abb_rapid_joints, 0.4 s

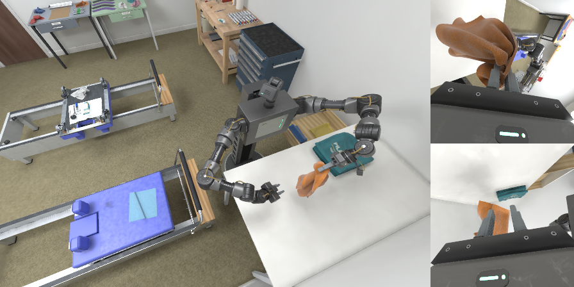R joints 85 51 -87 109 -36 30 67, 499 -120 991, -6 88 -47, -100 -7 0, 34. L joints 128 27 -106 89 -36 50 1, 535 33 1213, -8 -70 -71, -7 -70 71, 11. Torso joints 673. Base. Camera 705 -607 2081, -51 18 -84, 36 93 -2
T_ROB_R: MoveAbsJ [84.5,51.4,-86.6,108.9,-35.7,29.7,67.4], vmax, fine, tool0;
T_ROB_R: g_MoveTo 33.7;
T_ROB_L: MoveAbsJ [127.5,27.0,-105.7,89.4,-36.3,49.8,0.7], vmax, fine, tool0;
T_ROB_L: g_MoveTo 11.5;
Set_torso [672.9];
Set_base [0.0,0.0,0.0];

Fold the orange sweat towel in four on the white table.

T_ROB_R: MoveAbsJ [83.6,51.1,-86.3,107.7,-34.6,31.2,66.7], vmax, fine, tool0;
T_ROB_L: MoveAbsJ [127.7,26.9,-105.8,89.0,-36.2,50.5,-0.3], vmax, fine, tool0;
T_ROB_L: g_MoveTo 7.0;
